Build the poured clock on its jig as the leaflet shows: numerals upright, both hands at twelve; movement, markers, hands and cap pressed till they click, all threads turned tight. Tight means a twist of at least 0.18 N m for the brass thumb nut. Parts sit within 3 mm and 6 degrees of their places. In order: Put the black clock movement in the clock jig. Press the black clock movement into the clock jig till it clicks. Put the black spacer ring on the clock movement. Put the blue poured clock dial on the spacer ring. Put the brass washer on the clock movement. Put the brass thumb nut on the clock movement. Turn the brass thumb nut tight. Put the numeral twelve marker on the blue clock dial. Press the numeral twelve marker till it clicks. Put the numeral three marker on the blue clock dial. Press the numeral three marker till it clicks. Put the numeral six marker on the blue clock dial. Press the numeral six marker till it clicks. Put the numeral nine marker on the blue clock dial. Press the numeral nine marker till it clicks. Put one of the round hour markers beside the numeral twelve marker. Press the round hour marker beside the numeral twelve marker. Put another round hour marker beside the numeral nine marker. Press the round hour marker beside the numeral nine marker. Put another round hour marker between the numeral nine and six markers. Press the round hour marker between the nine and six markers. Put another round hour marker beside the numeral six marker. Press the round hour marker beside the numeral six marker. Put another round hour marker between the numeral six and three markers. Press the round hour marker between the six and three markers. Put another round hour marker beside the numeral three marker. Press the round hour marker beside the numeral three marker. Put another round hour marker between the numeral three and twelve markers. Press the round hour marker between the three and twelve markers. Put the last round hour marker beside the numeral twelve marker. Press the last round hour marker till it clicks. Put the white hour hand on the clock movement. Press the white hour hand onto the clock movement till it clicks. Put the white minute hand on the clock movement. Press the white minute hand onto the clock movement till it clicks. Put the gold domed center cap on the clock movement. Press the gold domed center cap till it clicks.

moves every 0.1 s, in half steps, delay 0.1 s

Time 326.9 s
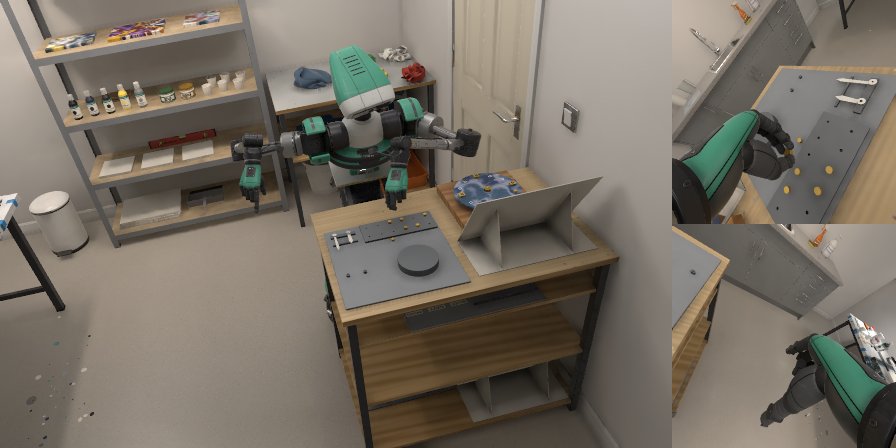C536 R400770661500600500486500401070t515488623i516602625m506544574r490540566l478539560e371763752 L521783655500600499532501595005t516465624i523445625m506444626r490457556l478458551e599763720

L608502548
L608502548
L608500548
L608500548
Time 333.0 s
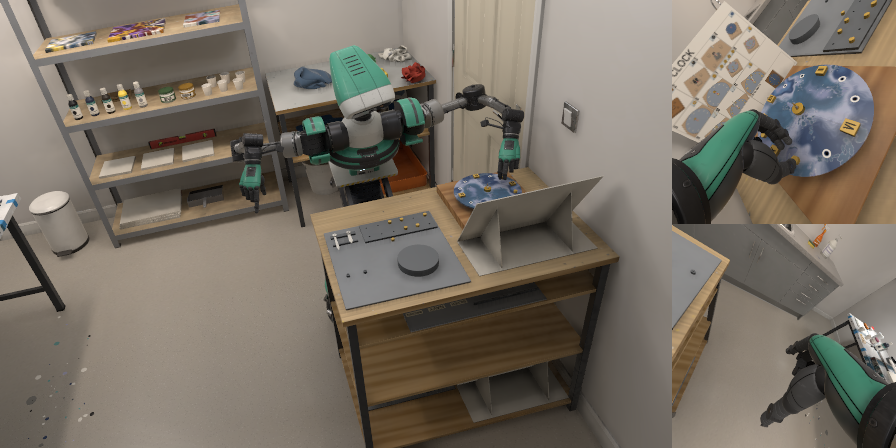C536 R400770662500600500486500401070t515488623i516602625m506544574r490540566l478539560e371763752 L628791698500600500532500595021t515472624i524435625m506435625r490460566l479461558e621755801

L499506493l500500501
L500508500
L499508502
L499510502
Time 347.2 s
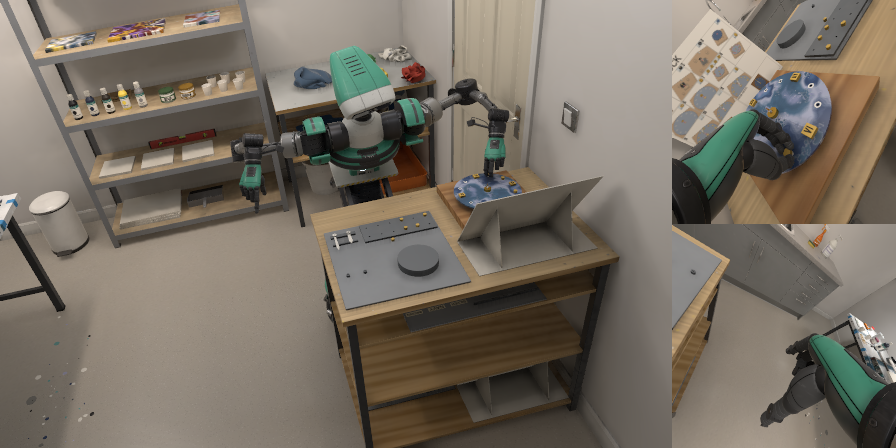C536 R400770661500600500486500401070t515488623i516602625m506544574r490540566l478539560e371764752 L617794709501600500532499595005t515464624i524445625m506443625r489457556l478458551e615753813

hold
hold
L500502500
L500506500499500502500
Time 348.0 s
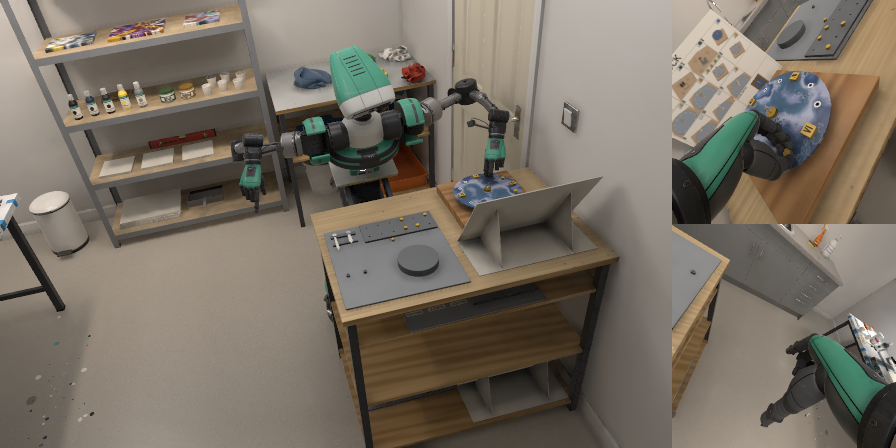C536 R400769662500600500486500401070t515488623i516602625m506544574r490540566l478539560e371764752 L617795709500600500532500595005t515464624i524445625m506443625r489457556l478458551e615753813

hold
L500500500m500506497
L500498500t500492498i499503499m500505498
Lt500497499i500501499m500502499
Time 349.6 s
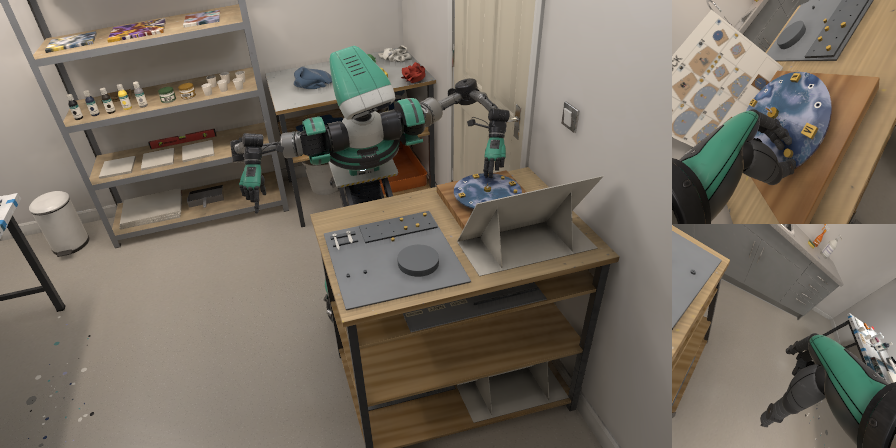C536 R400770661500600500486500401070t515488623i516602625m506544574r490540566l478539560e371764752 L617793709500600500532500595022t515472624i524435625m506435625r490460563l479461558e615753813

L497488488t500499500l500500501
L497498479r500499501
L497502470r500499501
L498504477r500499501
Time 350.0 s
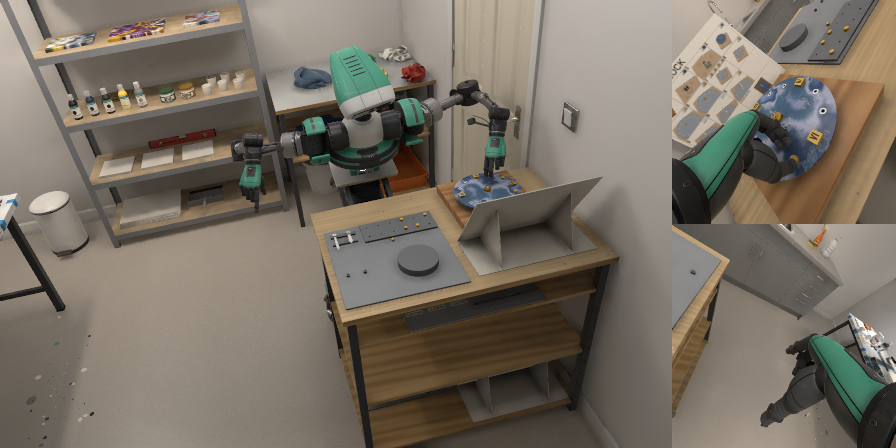C536 R400770662500600500486500401070t515488623i516602625m506544574r490540566l478539560e371764752 L617791705500600500532500595021t515471625i524436626m506435625r490460565l478461559e617753811

L498506490
L500508500r500500501
L499508502
L500510500
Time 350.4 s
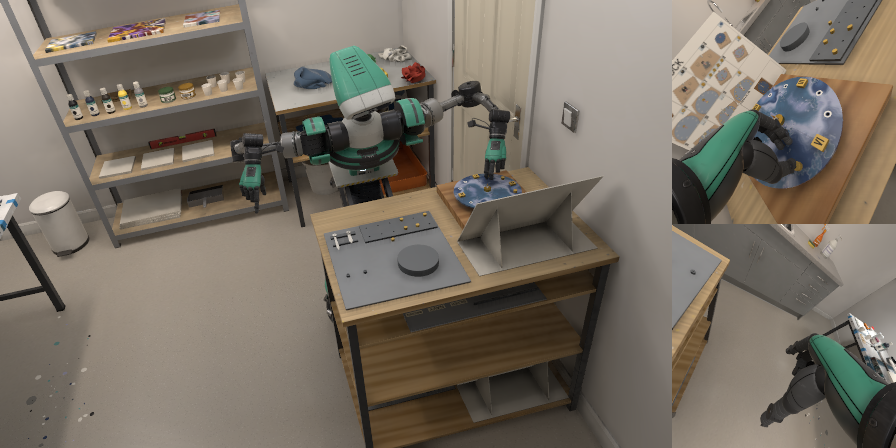C536 R400769662500600500486500401070t515488623i516602625m506544574r490540566l478539560e371764752 L616792703500600500532500595021t515471625i524436626m506435625r490460566l479461559e618754808

L500514500
L502516501
L502520501
hold
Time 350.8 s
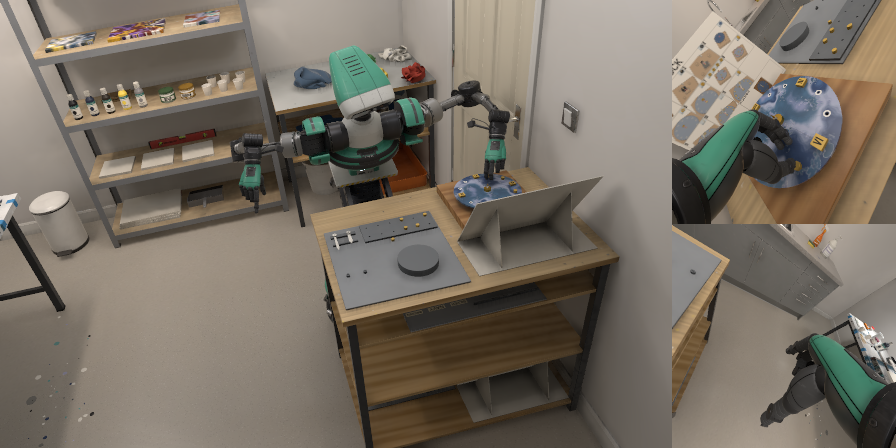C536 R399770662500600500486500401070t515488623i516602625m506544574r490540566l478539560e371764752 L616792703500600500532500595020t515471624i524436626m506435625r490460566l479461559e618754808

hold
L501518498
Lt501502500
hold
Lt501502501
hold
L500506500
L500494500
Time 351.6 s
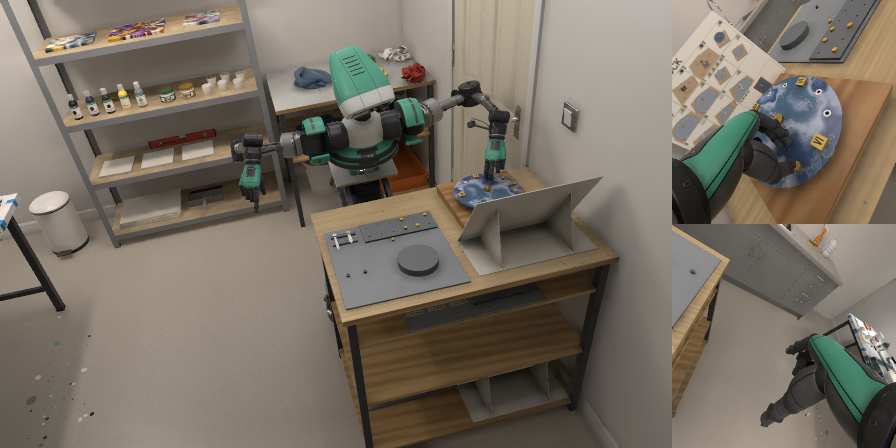C536 R399770662500600500486500401070t515488623i516602625m506544574r490540566l478539560e371764752 L616793703500600500532500595020t515471624i524436626m506435625r490460566l479461559e618754808

L497474496
L489456495t501503501i500498500m500498501
L461458479498504499500t500501500m500498500
L429474458500506500500i500498500
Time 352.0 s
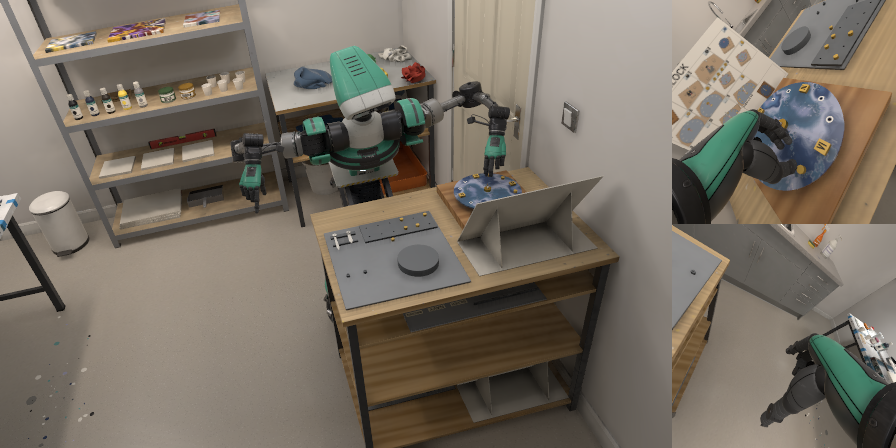C536 R400769662500600500486500401070t515488623i516602625m506544574r490540566l478539560e371764752 L613786701500600500533500594025t516474625i524434625m506434625r490460566l479461559e619754805

L407490443500508500500
L403498439500508500500
L402500441500508500500
L399500442500510500500
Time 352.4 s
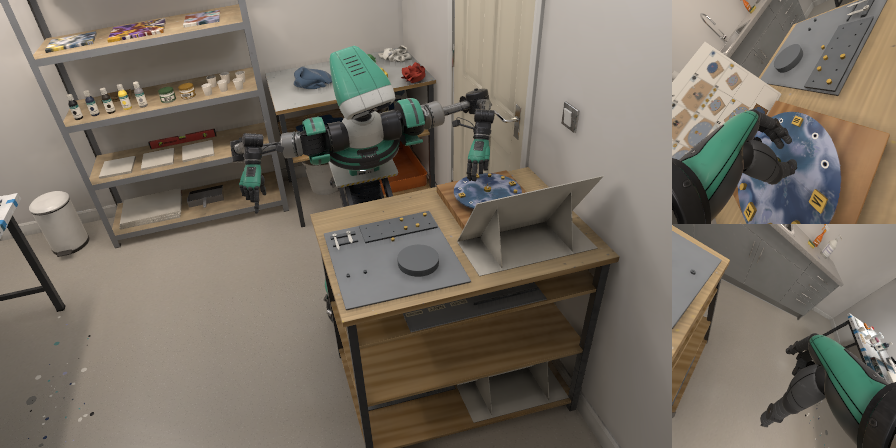C536 R400770661500600500486500401070t515488623i516602625m506544574r490540566l478539560e371764752 L596785691500600500538500593025t516473625i524433626m506433625r490460566l479461559e623757794

L399500442500510500500
L400500440500508500500e505530392
L400500440498508499500e493522388
L401498442498508499500e484518389
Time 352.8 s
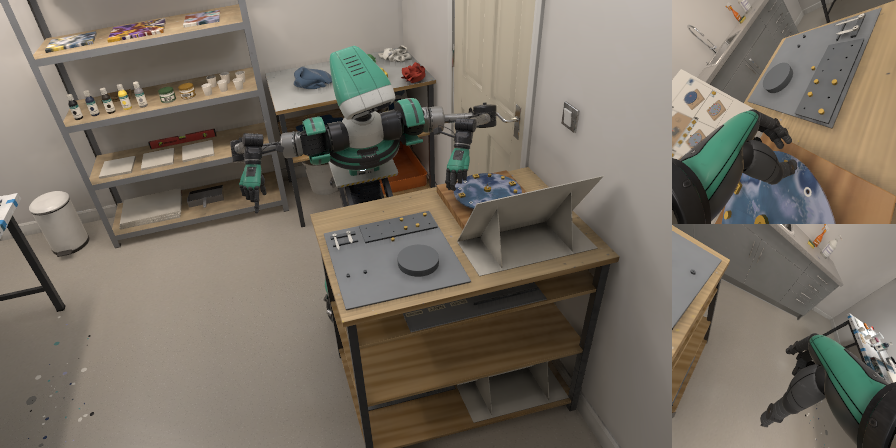C536 R400769661500600500486500401070t515488623i516602625m506544574r490540566l478539560e371764752 L572785677500600501544499590025t516473625i524433626m506433625r490460566l479461559e625765766

L401500442500508500500e475516389
L401500442500508500500
L400500440497508501500
L400502440497510501500
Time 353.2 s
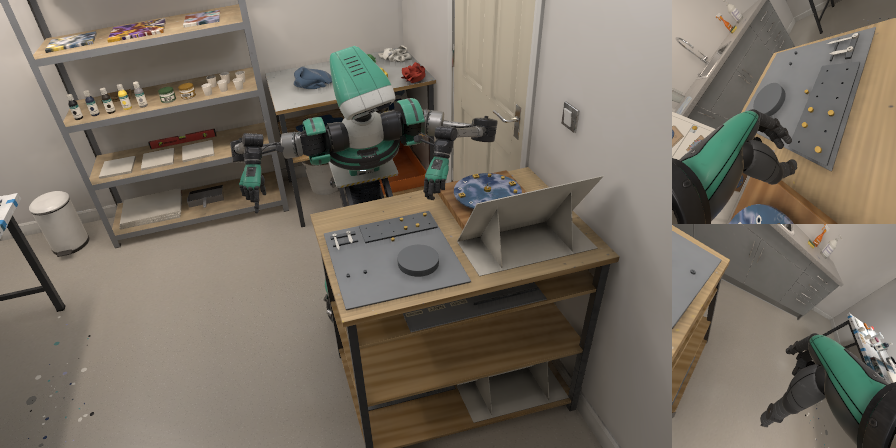C536 R400770661500600500486500401070t515488623i516602625m506544574r490540566l478539560e371764752 L553785667500600501549499587025t516473625i524433626m506433625r490460566l479461559e620767748

L401506442498510499500
L405516444498508499500
L424542455497506501500e454512447
L450572470499504502500e474524475
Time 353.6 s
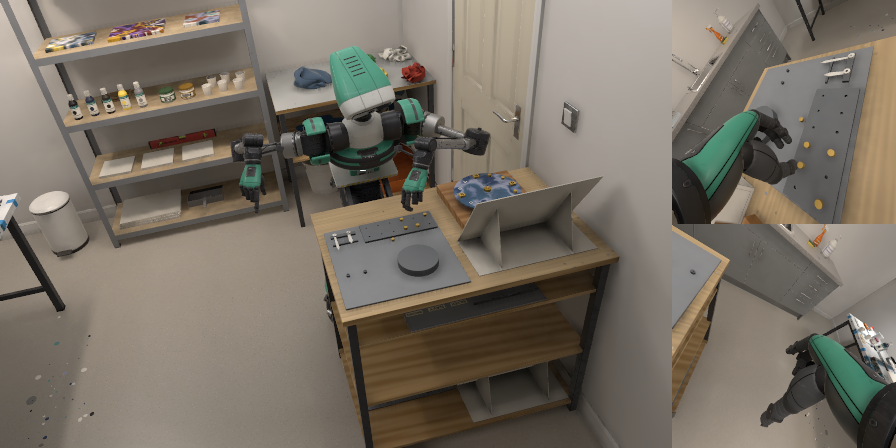C536 R399770661500600500486500401070t515488623i516602625m506544574r490540566l478539560e371764752 L533787655501600501554499584025t516473625i524433626m506433625r490460566l479461559e608769728

L476576484
L494564495
L500534500497500501500
L504516502
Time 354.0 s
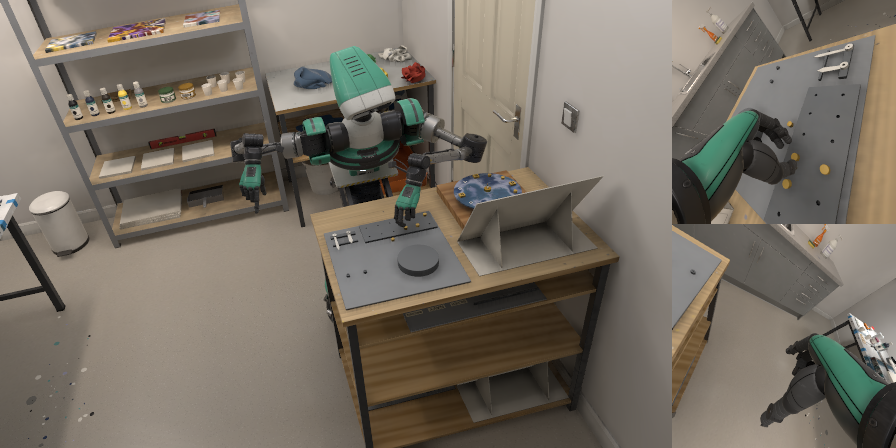C536 R400770661500600500486500401070t515488623i516602625m506544574r490540566l478539560e371764752 L528801653500600501555499583025t516473625i524433626m506433625r490460566l479461559e604774725

L502504501
hold
hold
hold
hold
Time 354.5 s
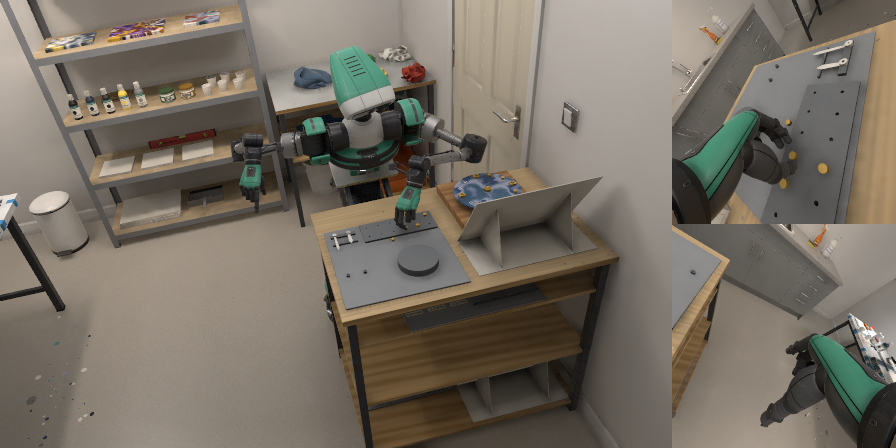C536 R400770661500600500486500401070t515488623i516602625m506544574r490540566l478539560e371764752 L528802652500600500555500583025t516473625i524433626m506433625r490460566l479461559e604775726

L502500501
L502506501
L500510500
L500512500
L500510500
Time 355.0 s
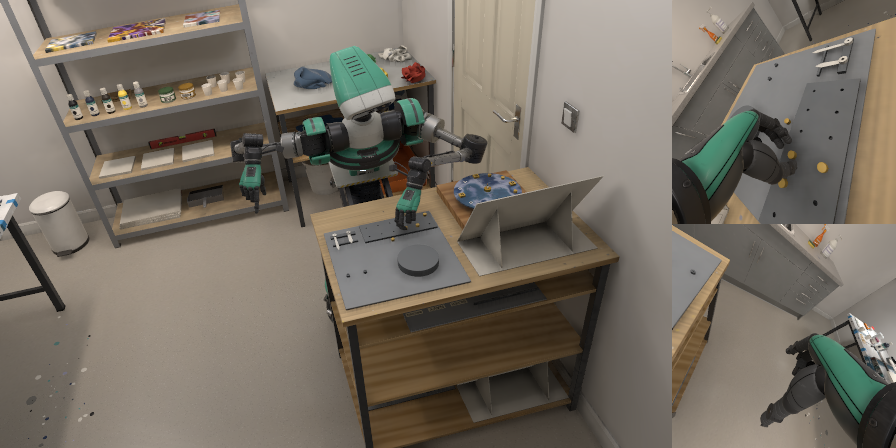C536 R400770661500600500486500401070t515488623i516602625m506544574r490540566l478539560e371764752 L528803652500600500555500583025t516473625i524433626m506433625r490460566l479461559e605775726

L502510501
L502510501
L500510500
L500508500
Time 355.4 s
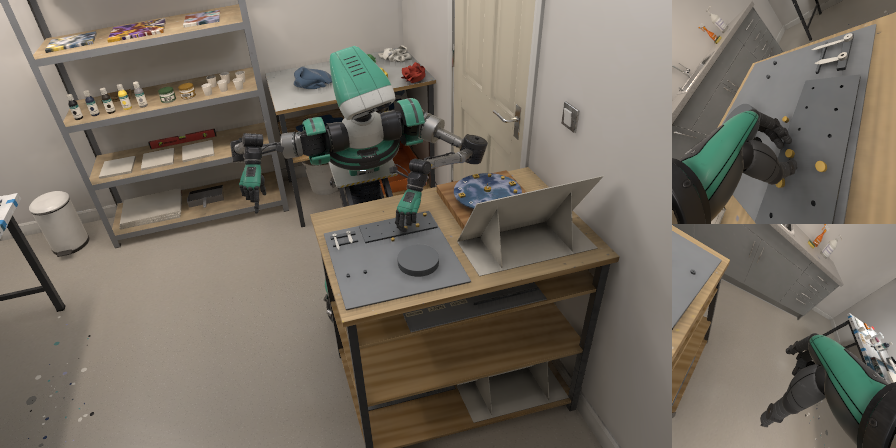C536 R400770661500600500486500401070t515488623i516602625m506544574r490540566l478539560e371764752 L528806652500600500555500583025t516473625i524433626m506433625r490460566l479461559e605776727

L500508500
L500500500
Lt499500500
hold
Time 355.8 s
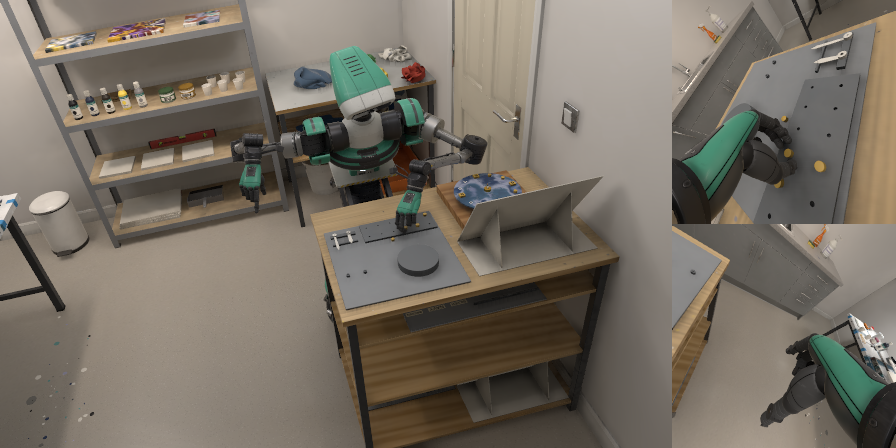C536 R400770662500600500486500401070t515488623i516602625m506544574r490540566l478539560e371764752 L528806652500600500556500583025t516473625i524433626m506433625r490460566l479461559e605777727

hold
Lt499500499
hold
Lt500497500i500502500m500501501
Lt500496500i500505500m500504500
Li500506500m500505500
Lt500496500i500506500m500501500
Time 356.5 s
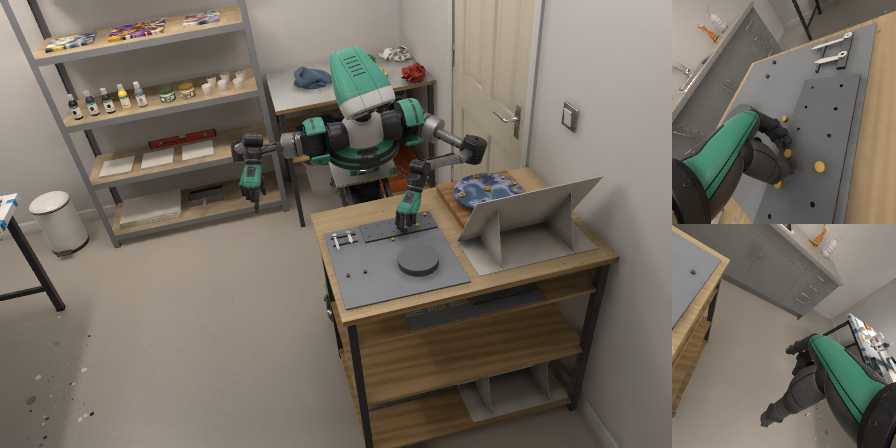C536 R400770661500600500486500401070t515488623i516602625m506544574r490540566l478539560e371764752 L528806652500600500555500583021t515471624i524435626m506434626r490460566l479461559e605777727

Lt500496500i500506500
hold
Lt500496500
Lt500496500
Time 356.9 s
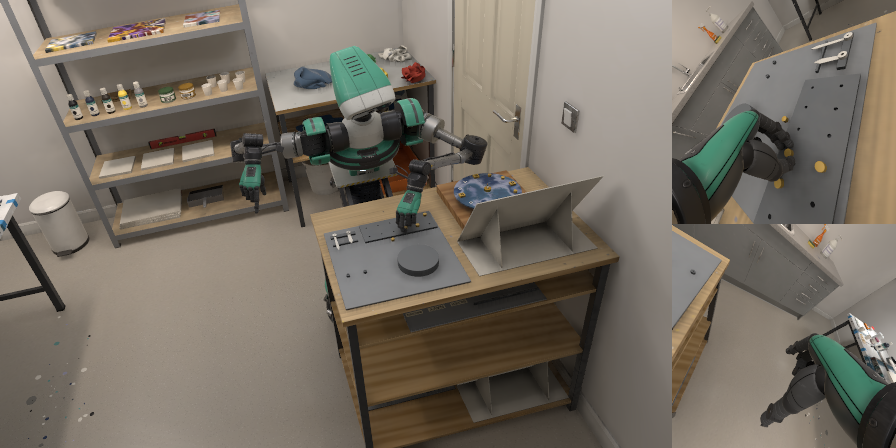C536 R400770661500600500486500401070t515488623i516602625m506544574r490540566l478539560e371764752 L528806652500600500555500583013t515467624i524442626m506435626r490460566l479461559e605777727

Lt500497499i499503499m500503499r500500499
Lt501493497i499505498m500505498r500500497l500500498
L500500500t501492497i499506498m500505498l501500497
Lt501497499i499503499m500501500r500500497
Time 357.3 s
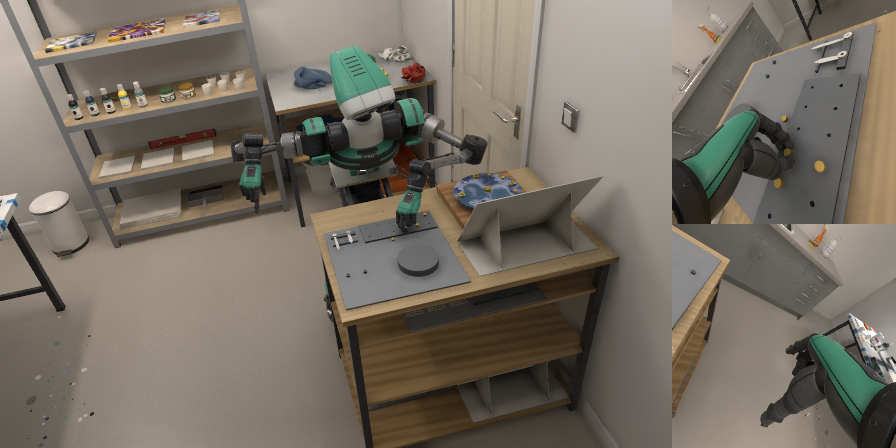C536 R400770661500600500486500401070t515488623i516602625m506544574r490540566l478539560e371764752 L528806652500600500555500583009t515465624i524444625m506438625r490460565l478461559e605777727

Lt500499500r500500497l501499498
Lr500500497l500499498
Lt501497499i500503499r500499498
Lt501497499
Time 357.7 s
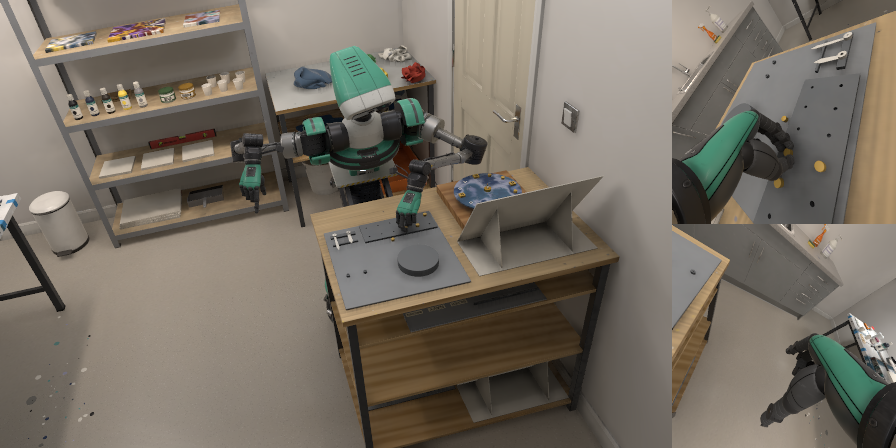C536 R400770661500600500486500401070t515488623i516602625m506544574r490540566l478539560e371764752 L528806652500600500555500583008t515465624i523444625m506439624r490460561l479460555e605777727

Lt500499500i500501500
Lt500501500i499499500r500501501l500500501
Lt500501500i499499500m500499500
Lt500502500i500498500m500497500
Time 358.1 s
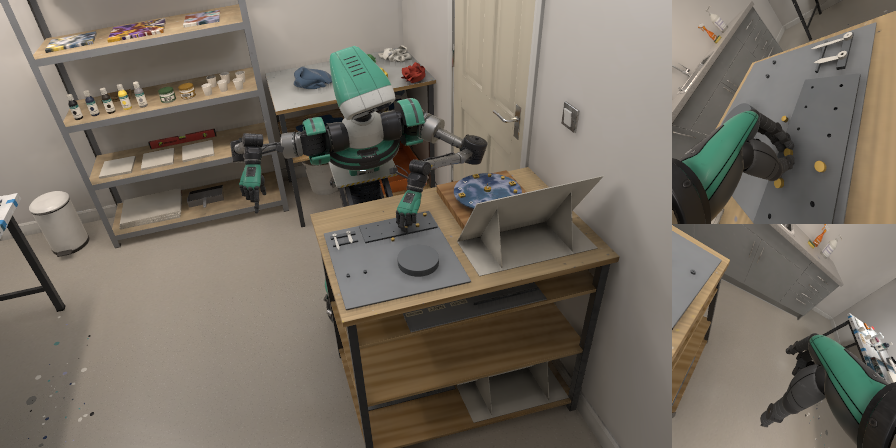C536 R400770661500600500486500401070t515488623i516602625m506544574r490540566l478539560e371764752 L528806652500600500555500583009t515466624i524443625m506439624r491460561l479460555e605777727

Lt500503500i500497500m500497500
Lt500505500i500495500m500495500
Lt500505500i500492500r500500502l500500501
Ll501501503
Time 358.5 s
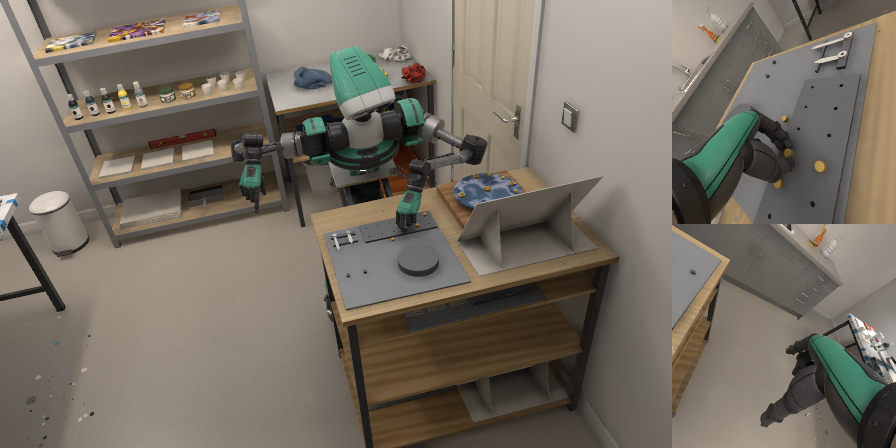C536 R400770661500600500486500401070t515488623i516602625m506544574r490540566l478539560e371764752 L528806652500600500555500583018t514470624i523439625m506435624r491460561l478460556e605777727

Lm500499501r500500502
Lr500500502l500501502
L500496500t501501500
L500494500r499500502l500500501
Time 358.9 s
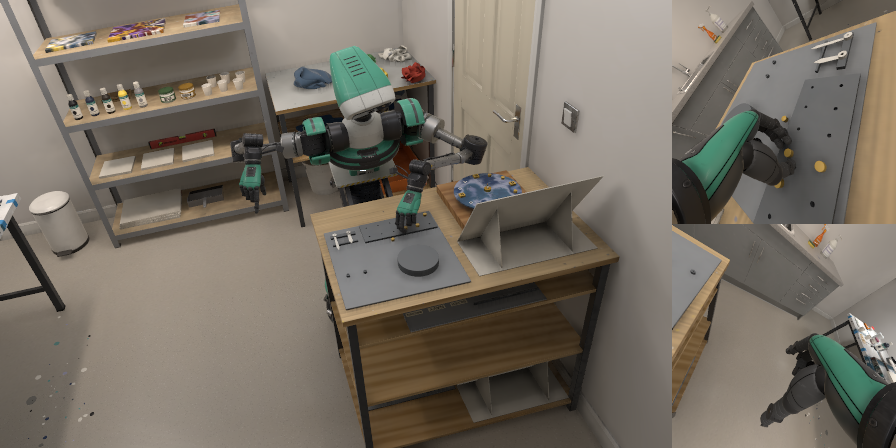C536 R400770661500600500486500401070t515488623i516602625m506544574r490540566l478539560e371764752 L528806652500600500555500583024t514472624i523434625m506433625r491460564l479461559e605777727

L500490500
L501490503r500499501
hold
hold
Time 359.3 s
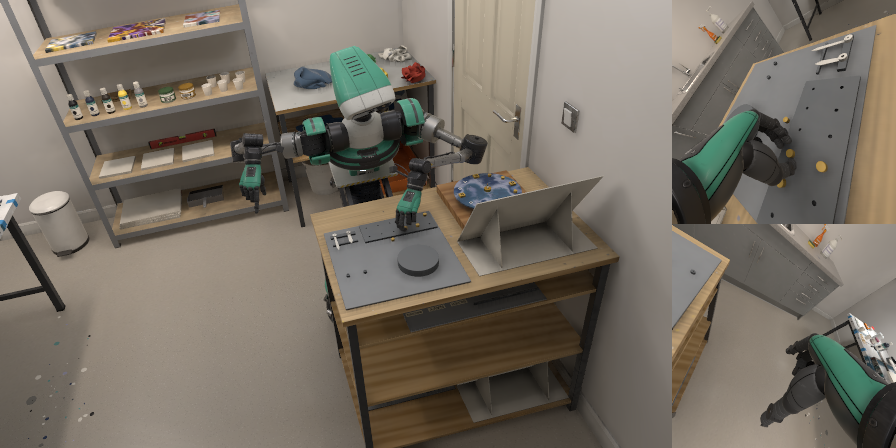C536 R400770661500600500486500401070t515488623i516602625m506544574r490540566l478539560e371764752 L528804653500600500555500583024t515473624i523434625m506433625r490460566l479461559e605776726

hold
L500500500
L498504499
L498508499
L500508500
L502508501
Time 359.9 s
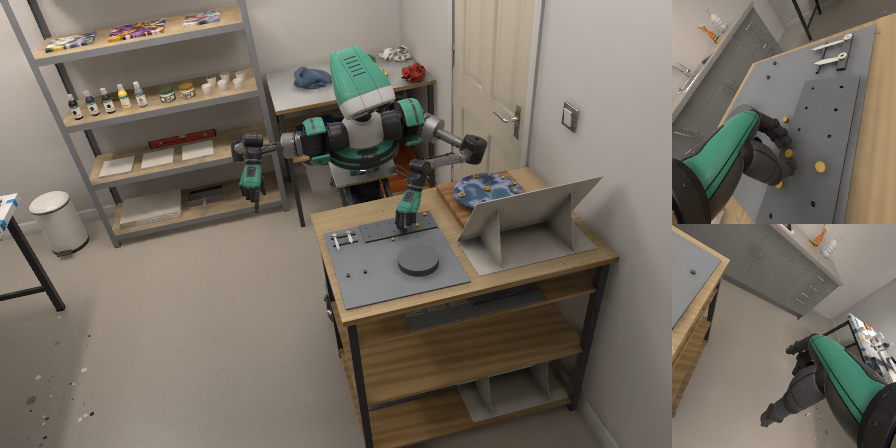C536 R400770661500600500486500401070t515488623i516602625m506544574r490540566l478539560e371764752 L528806652500600500556500583024t515473624i523434625m506433625r490460566l479461559e605776726

L502508501
L500506500
L500498500
Li500499500
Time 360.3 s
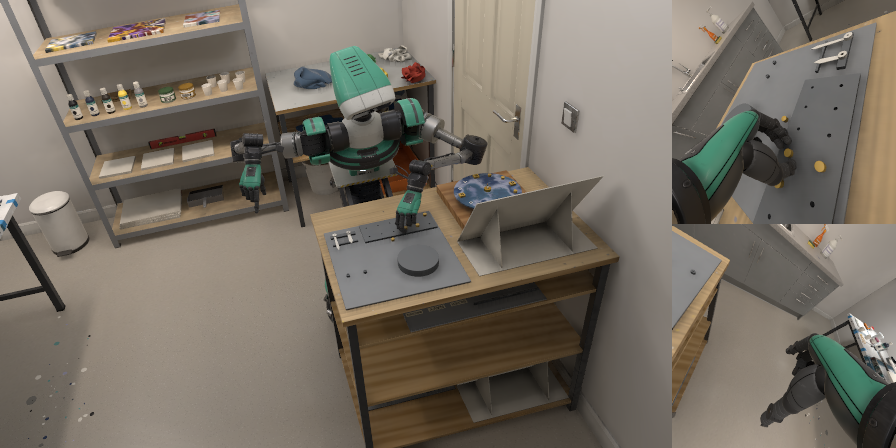C536 R400769662500600500486500401070t515488623i516602625m506544574r490540566l478539560e371764752 L528806652500600500555500583024t515473624i523434625m506433625r490460566l479461559e605777727

hold
hold
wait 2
L500500500t500497501i500504500m500505500
hold
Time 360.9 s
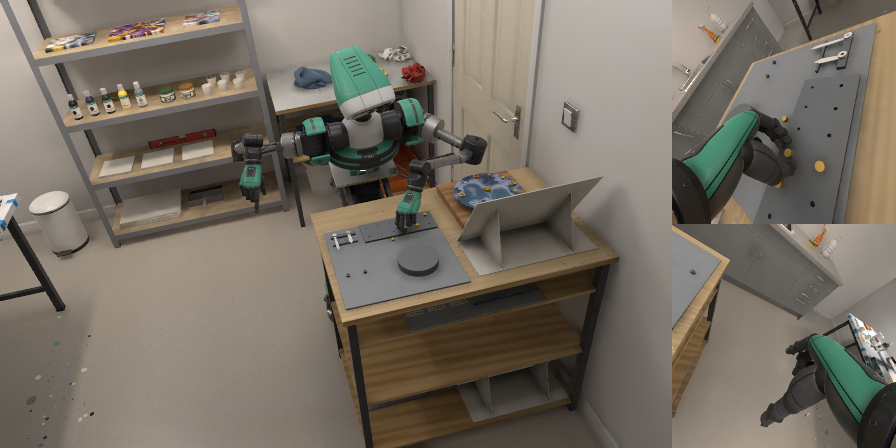C536 R400770661500600500486500401070t515488623i516602625m506544574r490540566l478539560e371764752 L528806652500600500555500583024t515473624i523433625m506433625r490460566l479461559e605777727

Lt500496500i500505500m500505500
Lt500494500i500505500m500505500
Li500505500m500505500
Lt500495500i500505500m500504500
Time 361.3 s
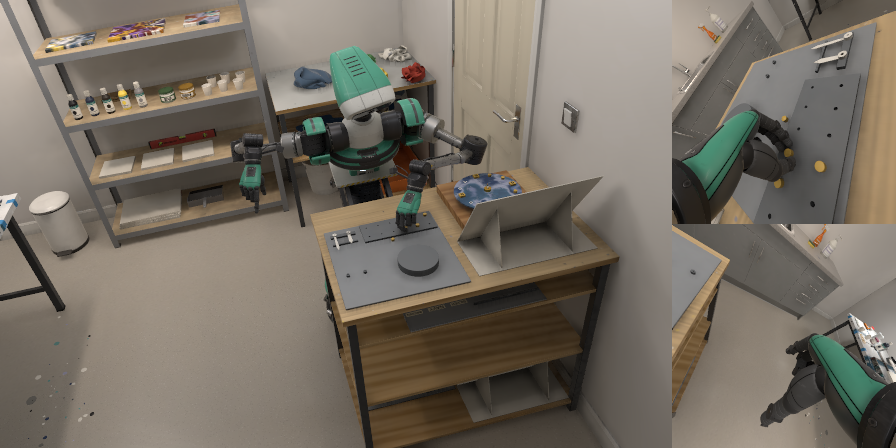C536 R400770661500600500486500401070t515488623i516602625m506544574r490540566l478539560e371764752 L528806652500600500555500583012t515467625i523440625m506440626r490460566l479461559e605777727

Lt500497499i500501500m500502499
Lt500493498i500503499m500503498r500500499l500500499
Lt501489496i499504498m500505497r500500497l501500497
Lt501489496i499505498m500505498
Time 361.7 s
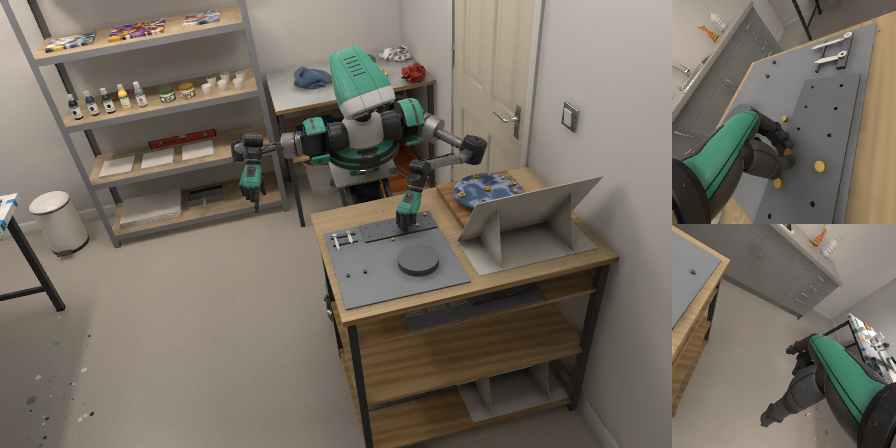C536 R400770661500600500486500401070t515488623i516602625m506544574r490540566l478539560e371764752 L528806652500600500555500583006t516464624i524443625m506443625r490460565l479461558e605777727

Lm500505498r500500497l501499497
Lr500500497
Lt500491497l500500498
Lr500500497l500500498
hold
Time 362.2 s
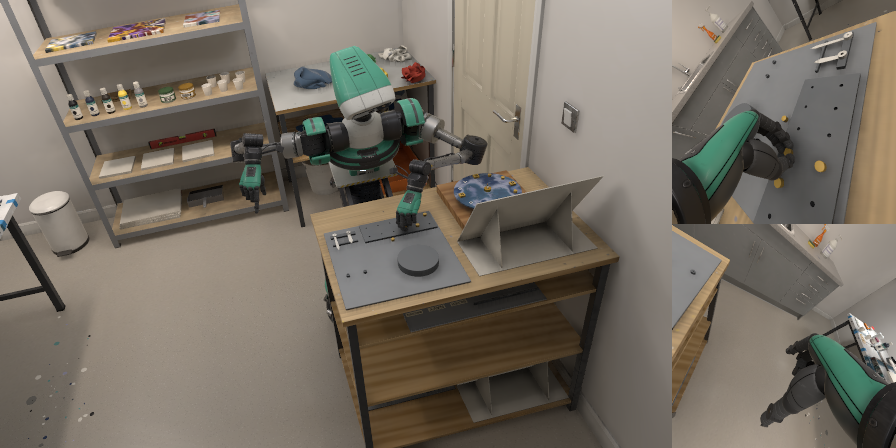C536 R400770661500600500486500401070t515488623i516602625m506544574r490540566l478539560e371764752 L528806652500600500555500583005t516464624i523443625m506443625r491460561l479460555e605777727

L500496500r499500497l500499498
L500488500
L500474500
L500458500r500499499l500499499
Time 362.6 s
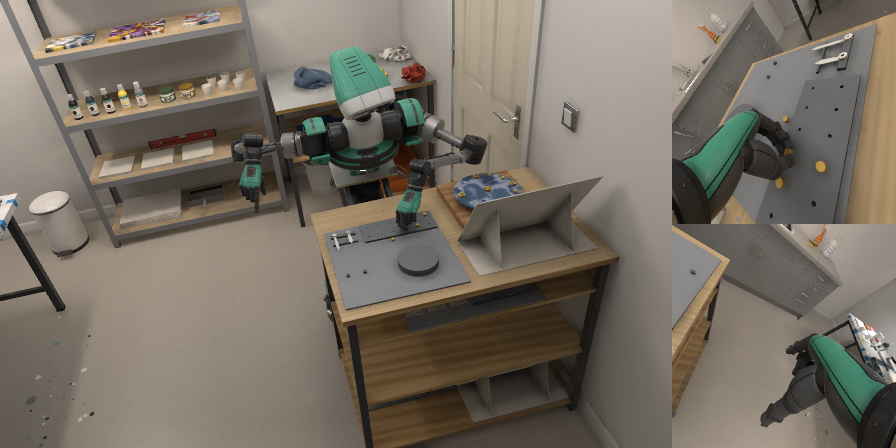C536 R400770661500600500486500401070t515488623i516602625m506544574r490540566l478539560e371764752 L528805652500600500555500583005t516464624i523443625m506443625r490460558l479459552e605776726

L507440508
L522426519
L545432537r500499499
L568458557
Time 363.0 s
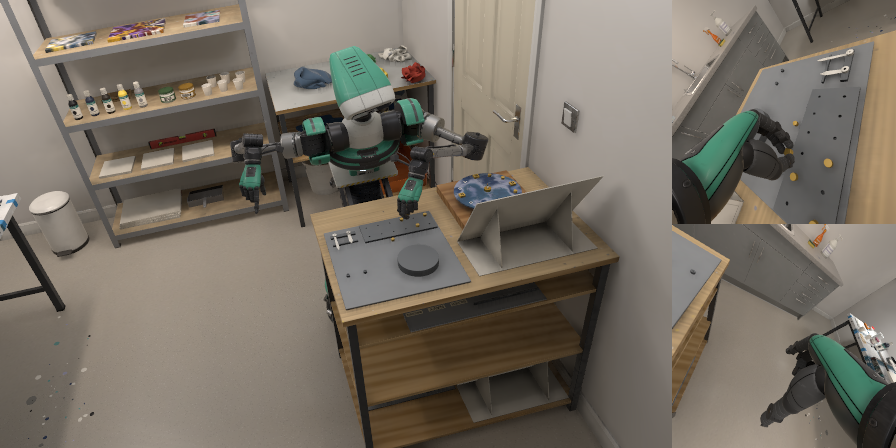C536 R399770661500600500486500401070t515488623i516602625m506544574r490540566l478539560e371764752 L531792655500600500555500583005t516464624i523443625m506443625r490459557l478458552e605772726

L587484570
L593498575r500498499l500500499e561492601
L591500574e554486610
L591500574
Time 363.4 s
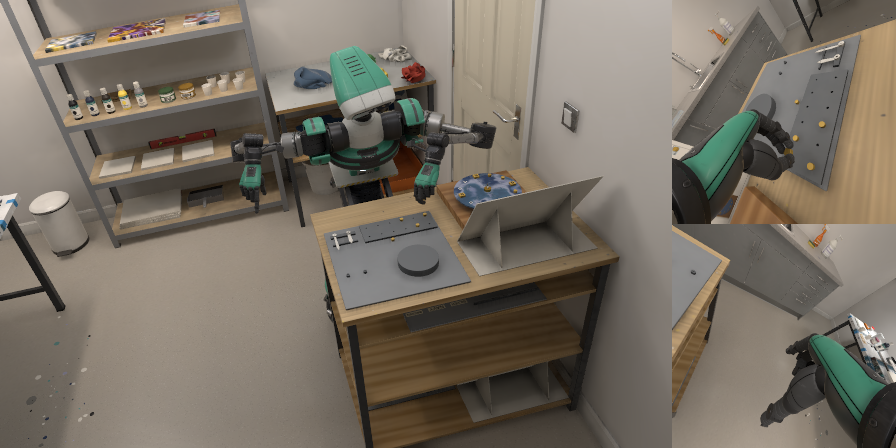C536 R400769661500600500486500401070t515488623i516602625m506544574r490540566l478539560e371764752 L549788669500600499555501583005t516464624i523443625m506443625r490457556l478458551e617770742

L590500576
L593500575
L593500575
L593500575
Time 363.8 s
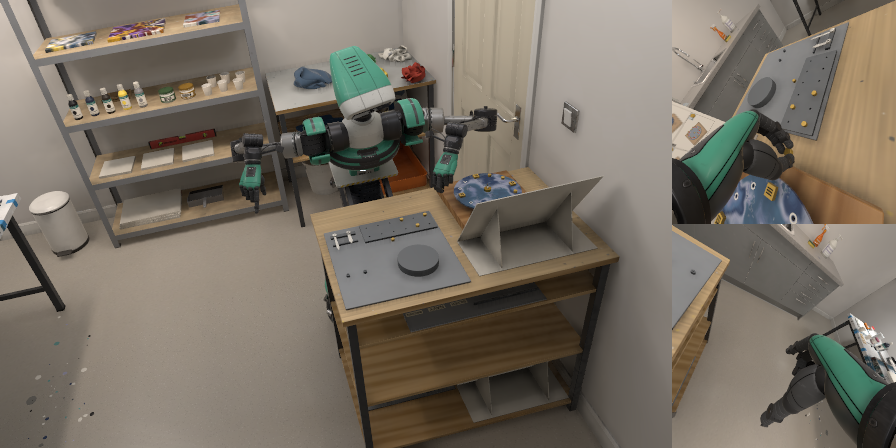C536 R400770661500600500486500401070t515488623i516602625m506544574r490540566l478539560e371764752 L568788683500600499555501583005t516464624i523443625m506443625r490457556l478458551e625766768

L589502573
L588502570
L575506562e473470591
L553512543
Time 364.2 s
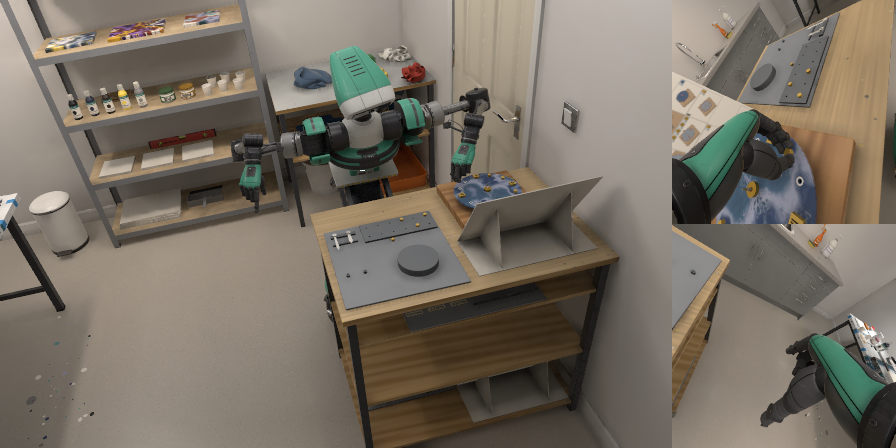C536 R400770662500600500486500401070t515488623i516602625m506544574r490540566l478539560e371764752 L587789698501600499555500583005t516464624i523443625m506443625r490457556l478458551e623756794

L529516523
L514512509502500501500
L505504503
hold
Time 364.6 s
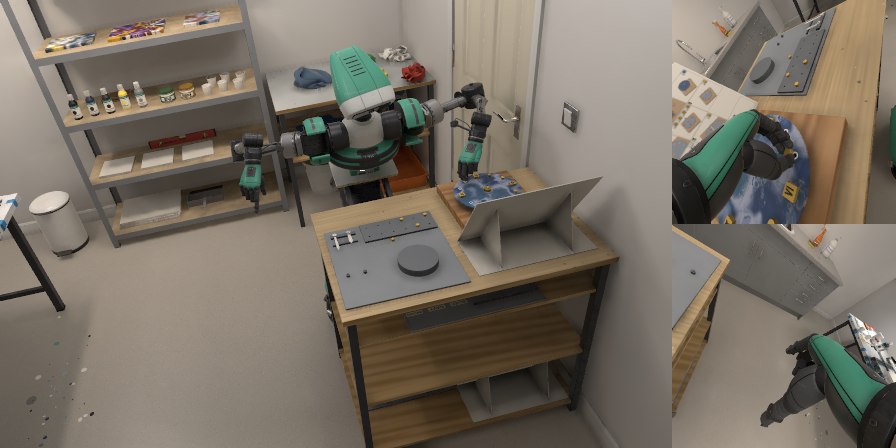C536 R400770661500600500486500401070t515488623i516602625m506544574r490540566l478539560e371764752 L593791702500600500555500583005t516464624i523443625m506443625r490457556l478458551e620754803

hold
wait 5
L499500502
L501504503
L501508503
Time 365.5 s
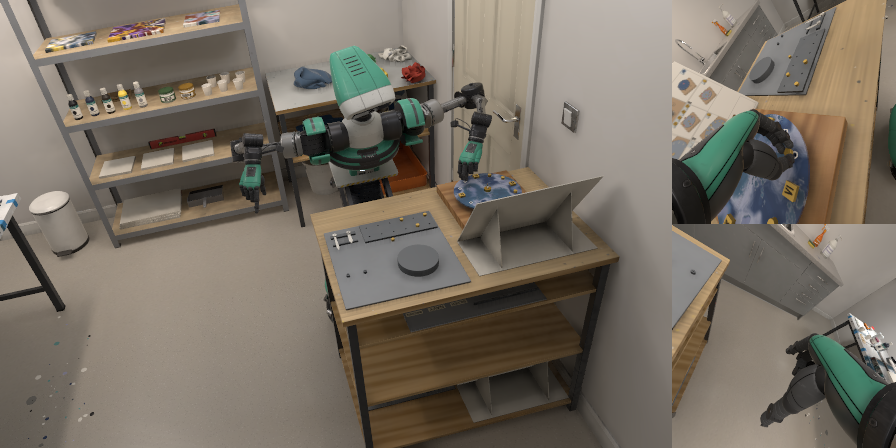C536 R400770661500600500486500401070t515488623i516602625m506544574r490540566l478539560e371764752 L593791703500600500555500583005t516464624i523443625m506443625r490457556l478458551e620754803

L499510502
L499510502
L499508502
L500508500
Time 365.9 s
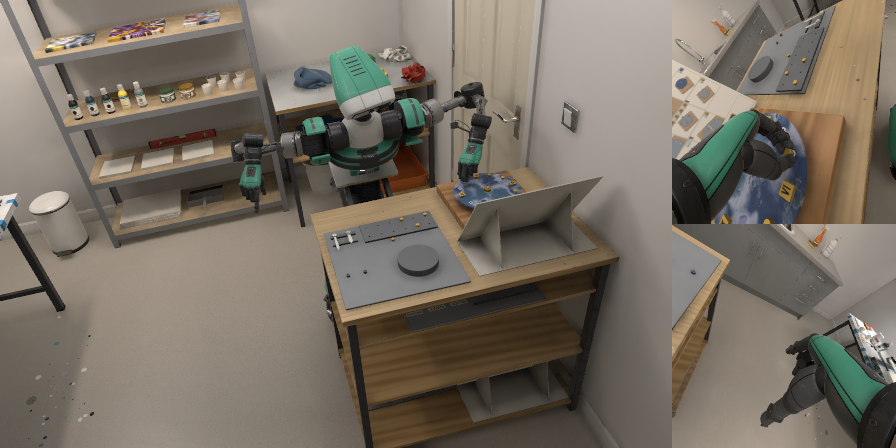C536 R400770661500600500486500401070t515488623i516602625m506544574r490540566l478539560e371764752 L593793703500600500555500583005t516464624i523443625m506443625r490457556l478458551e620754804

L500508500
L500508500
hold
hold
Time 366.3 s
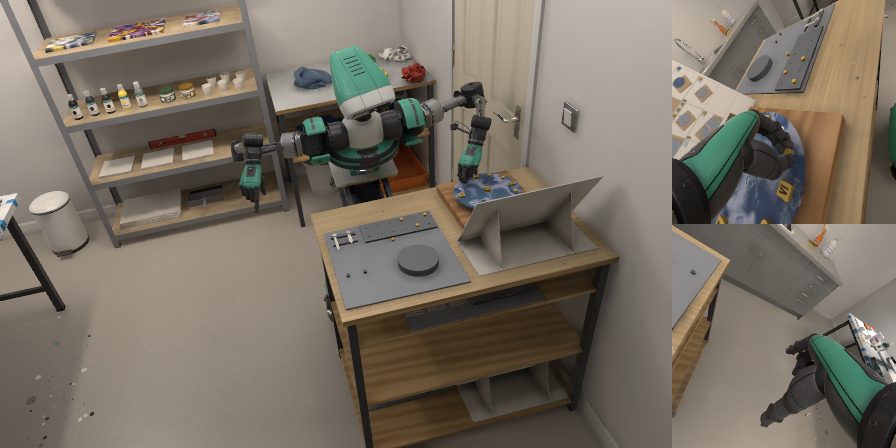C536 R400769662500600500486500401070t515488623i516602625m506544574r490540566l478539560e371764752 L593795703500600500555500583005t516464624i523443625m506443625r490457556l478458551e620754804

L502500501
Lt499493498m500504499
Lt500498500i500501500m500501500
L500500500t500501500i500499500m500499500
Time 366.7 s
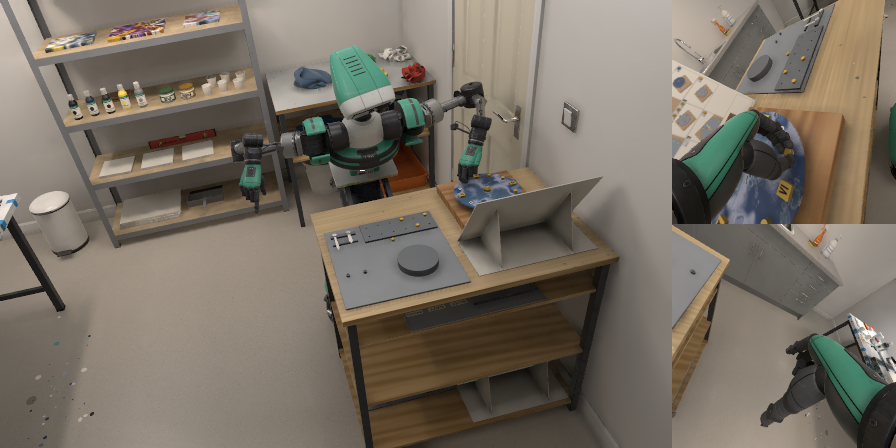C536 R399770661500600500486500401070t515488623i516602625m506544574r490540566l478539560e371764752 L593794703500600500555500583006t516465624i524443625m506443625r490457556l478458551e619754804

Lt500501500i500498500
Lt500501500i500498500m500498500
Lt500502500i500497500m500497500
Lt500504500i500496500m500495500
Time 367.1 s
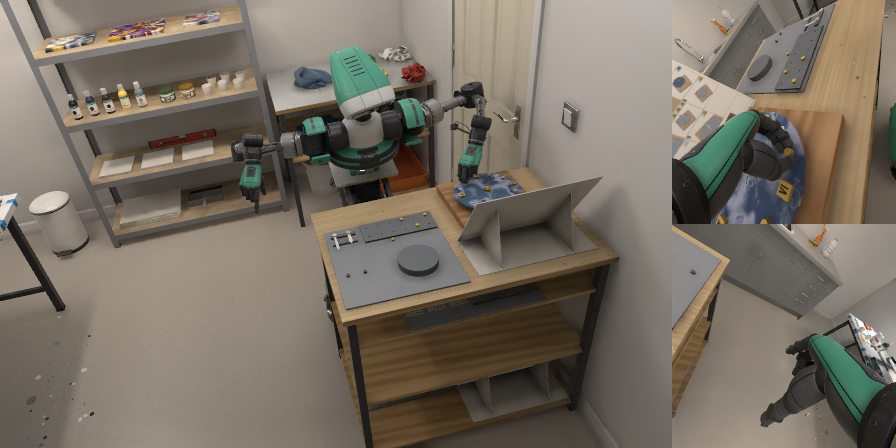C536 R400770661500600500486500401070t515488623i516602625m506544574r490540566l478539560e371764752 L593795703500600500555500583010t516466624i524441625m506441625r490457556l478458551e620754804

Lt500505500m500497500
Lt500504499
hold
L500496500t500501500
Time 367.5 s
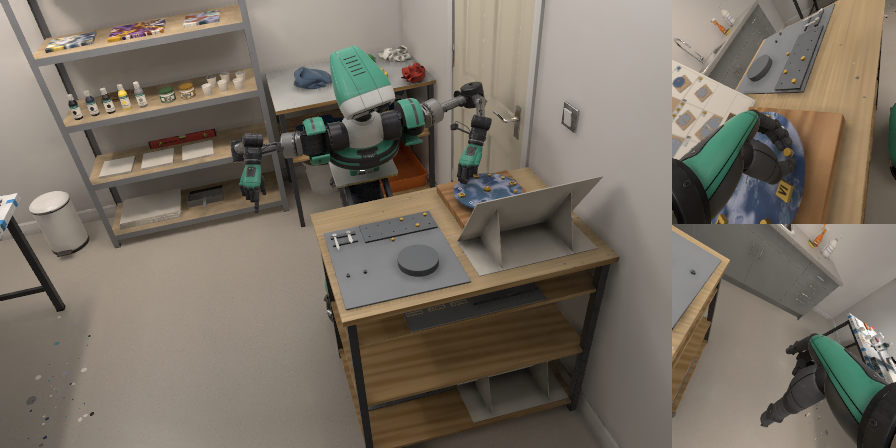C536 R400770661500600500486500401070t515488623i516602625m506544574r490540566l478539560e371764752 L593795703500600500555500583018t515471623i524437625m506438625r490457556l478458551e620754804

L500486500t500499500
L500478500t500499501m500498500r500501502l500501501
L496480494i500499500r500502504l500501503
L493488488i500498500m500498500r500504505l501502506
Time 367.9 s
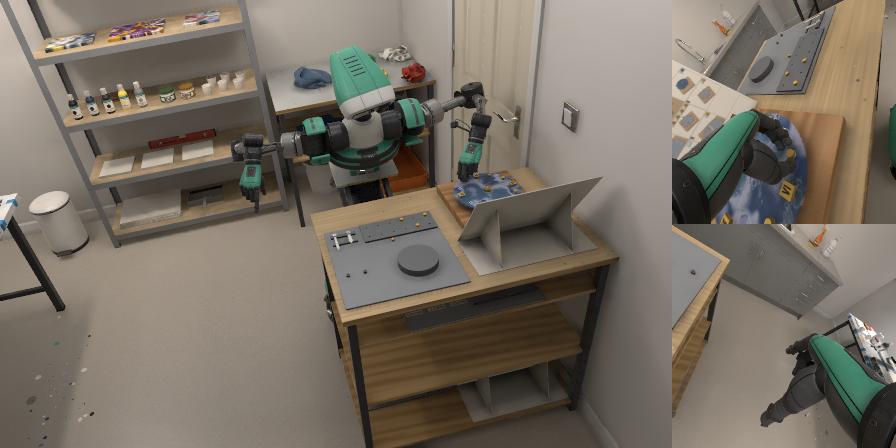C536 R400769662500600500486500401070t515488623i516602625m506544574r490540566l478539560e371764752 L593791703500600500555500583018t515470624i524437625m506436625r490458558l478459552e620754803

L488498479t500501500r500501506
L486502473r500500504l501500502
L491504481r500499503l500500502
L496506494r500500502
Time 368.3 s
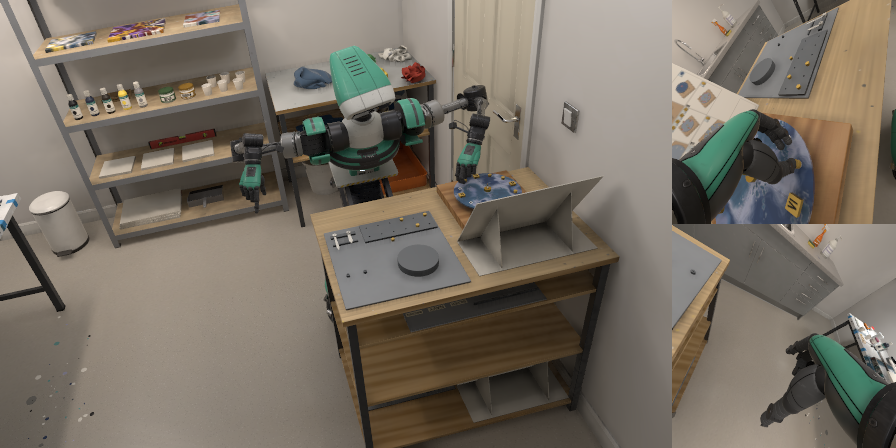C536 R400770661500600500486500401070t515488623i516602625m506544574r490540566l478539560e371764752 L590791699500600500555500583020t515471624i524435625m506436625r490459563l479460556e622755799

L500508500r500500502l500501502
L499510502l500500502
L500510500
L500512500t499500500
